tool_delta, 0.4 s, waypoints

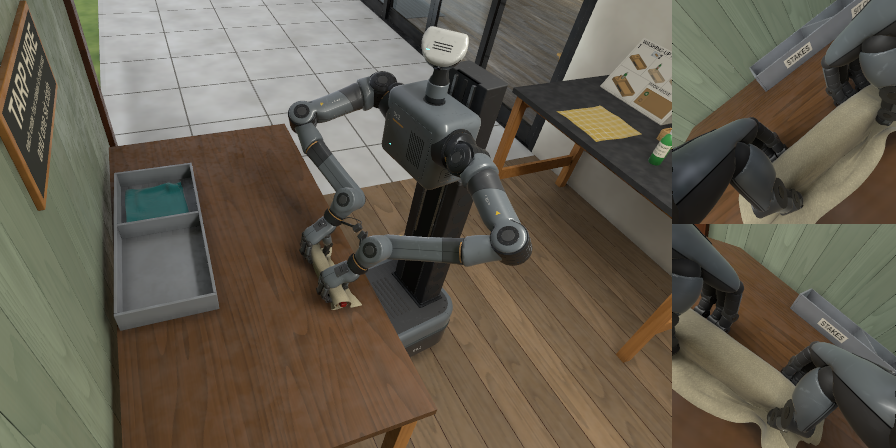R 12 1108 1009, 0 100 -5, -92 -2 -40, 29, tips 16 19 124, 25 66 125, 6 62 125, -13 56 121. L 63 1109 875, -2 100 6, 96 1 27, 35, tips 16 -12 124, 25 -64 125, 6 -63 125, -14 -58 121. Base. Camera 1129, 5 69 72, 100 -7 0

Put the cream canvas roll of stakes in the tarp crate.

R500500500500500500471t502521496i499487497m500491498r500498500 L500500499500500500485t502477496i499511496m500508497r500503499 B500500500
